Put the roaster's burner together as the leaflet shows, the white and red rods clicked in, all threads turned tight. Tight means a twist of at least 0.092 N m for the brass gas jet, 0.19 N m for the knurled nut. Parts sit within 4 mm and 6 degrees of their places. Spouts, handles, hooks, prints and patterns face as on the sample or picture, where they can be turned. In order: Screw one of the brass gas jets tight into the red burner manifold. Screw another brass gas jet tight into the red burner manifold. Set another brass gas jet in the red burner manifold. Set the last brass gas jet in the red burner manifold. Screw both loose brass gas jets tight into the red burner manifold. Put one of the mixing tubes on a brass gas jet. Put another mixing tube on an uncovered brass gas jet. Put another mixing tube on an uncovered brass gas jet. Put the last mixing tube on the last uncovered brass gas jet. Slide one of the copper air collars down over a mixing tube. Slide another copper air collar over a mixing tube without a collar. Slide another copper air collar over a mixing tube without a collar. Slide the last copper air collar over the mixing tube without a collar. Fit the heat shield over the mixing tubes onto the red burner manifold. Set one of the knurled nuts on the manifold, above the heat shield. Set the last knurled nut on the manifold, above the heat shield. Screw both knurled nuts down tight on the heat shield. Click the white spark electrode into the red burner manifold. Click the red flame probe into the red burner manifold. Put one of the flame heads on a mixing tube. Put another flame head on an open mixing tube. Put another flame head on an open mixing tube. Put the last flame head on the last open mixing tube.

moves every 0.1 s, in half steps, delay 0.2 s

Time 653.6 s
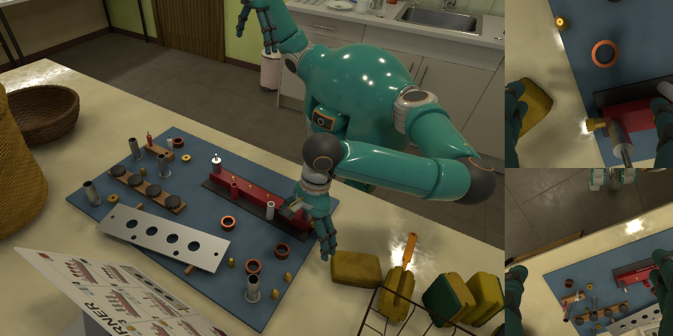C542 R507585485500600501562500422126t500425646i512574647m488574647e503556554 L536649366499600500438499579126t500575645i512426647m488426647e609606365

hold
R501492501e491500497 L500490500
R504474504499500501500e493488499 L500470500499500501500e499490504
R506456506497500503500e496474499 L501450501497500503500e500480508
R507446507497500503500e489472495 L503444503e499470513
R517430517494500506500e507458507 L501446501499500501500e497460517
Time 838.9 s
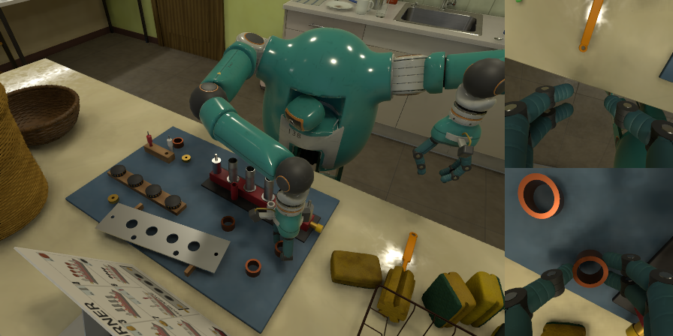C542 R524660363501600500496500600028t500477645i512522646m488522646e479600422 L612624391499600499404500528032t500525645i512476647m488476647e679571424

R503406524
R507400533
R506408545
R510438567
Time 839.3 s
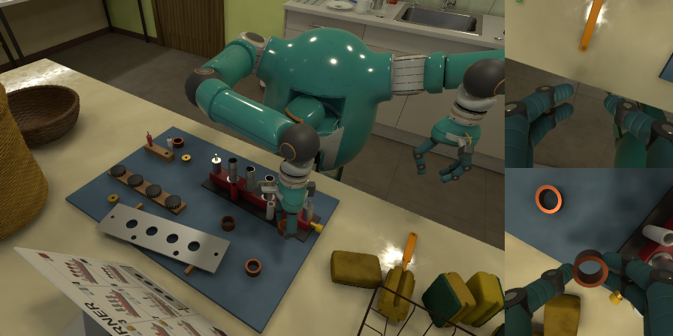C542 R525642367501600499496501600027t500477645i512522646m488522646e477591423 L612623391499600499404500528032t500525645i512476647m488476647e679571424

R514468584
R512488583
R509496569
R507502551
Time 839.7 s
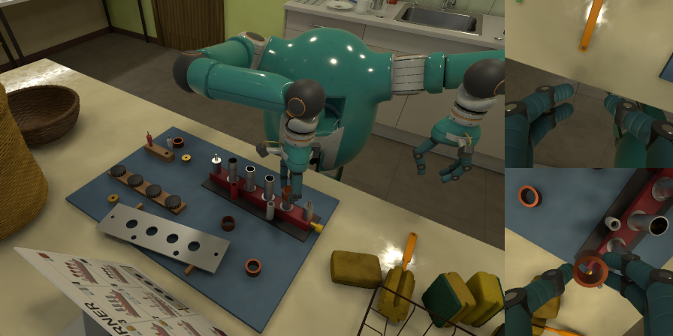C542 R527630382501600499496501600027t500477645i512522646m488522646e470583427 L612624391499600499404499528032t500525645i512476647m488476647e679571424

R505502532
R503500514
hold
R500500500
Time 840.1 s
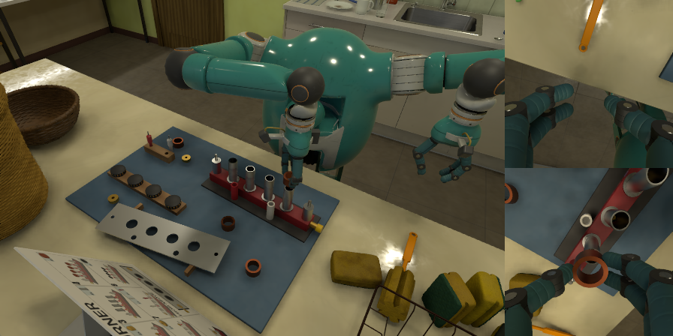C542 R529630392501600499496501600027t500477645i512522646m488522646e465582430 L612624391499600499404500528032t500525645i512476647m488476647e679571424

hold
hold
R500508500
R501518503503500499500
R501520503
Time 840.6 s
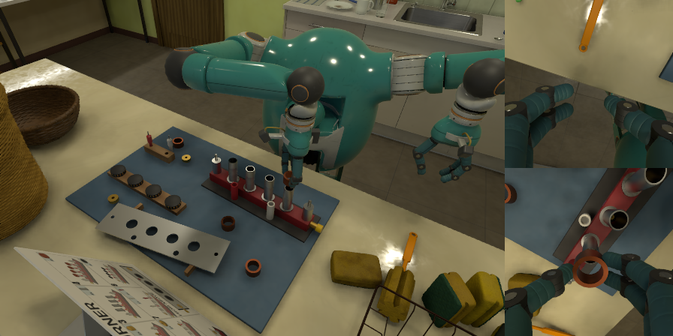C542 R529630392501600499496501600027t500477645i512522646m488522646e465582430 L612623391499600499404500528032t500525645i512476647m488476647e679571424

R500518500
R500514500
R500512500
R500510500
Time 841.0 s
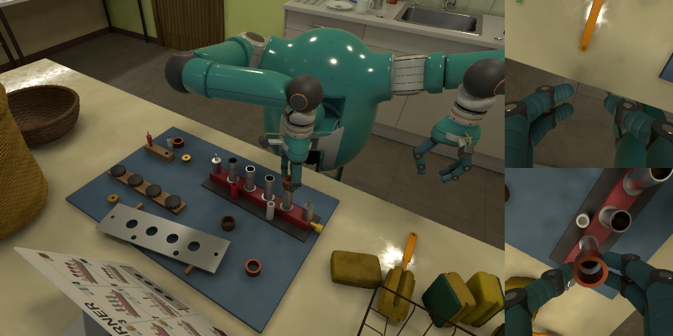C542 R529634393501600501496499600027t500477645i512522646m488522646e465585429 L612624391499600499404500528032t500525645i512476647m488476647e679571424

R500510500
R500514500
R500518500
R500524500
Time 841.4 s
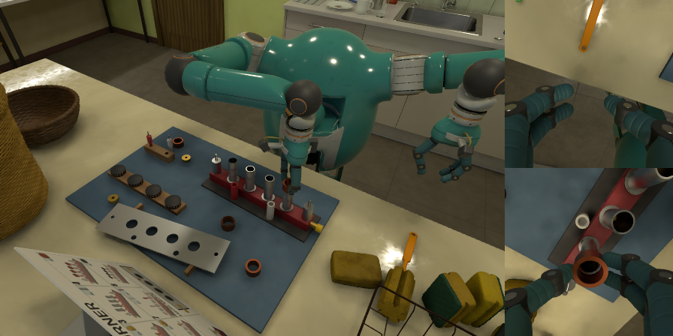C542 R529637393501600501496499600027t500477645i512522646m488522646e465586429 L612624391499600499404500528032t500525645i512476647m488476647e679571424

R500530500
R500536500
R499542502
R500546500
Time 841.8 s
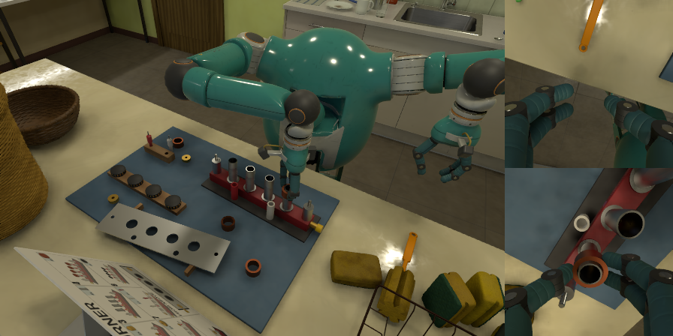C542 R529643393501600501496499600027t500477645i512522646m488522646e464589429 L612624391499600499404500528032t500525645i512476647m488476647e679571424

R500542500
R500530500
R500514500
hold
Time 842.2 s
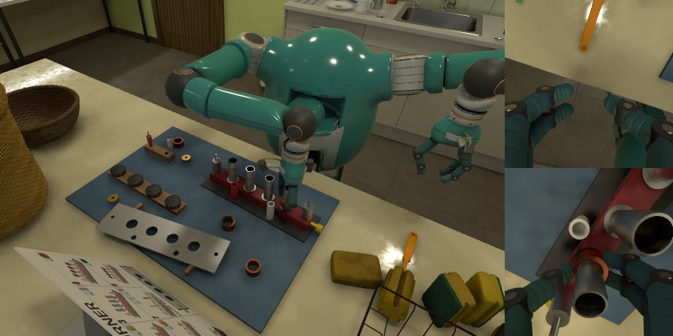C542 R529652393501600501496499600027t500477645i512522646m488522646e464594429 L612624391499600499404500528032t500525645i512476647m488476647e679571424

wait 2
R500500500t500506498i500495499m500496499
Rt500499500i500499500m500499500
Rt500498500i500502500m500502500
Rt500498500i500503500m500503500
Rt500497500i500504500m500504500
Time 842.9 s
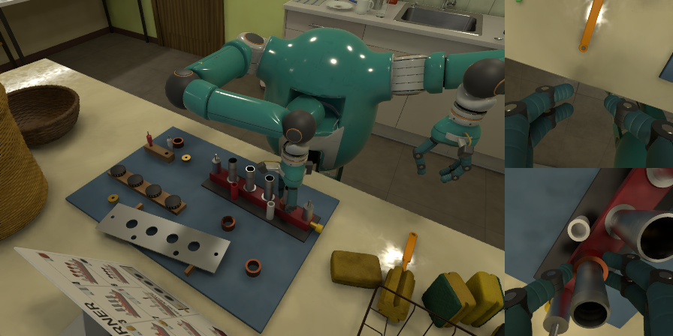C542 R529653393501600501496499600029t500476645i512522646m488522646e464595428 L612624391499600499404500528032t500525645i512476647m488476647e679571424

Rt500497500i500504500m500504500
Ri500504500
Rt500498500m500502500
R500496500m500502500
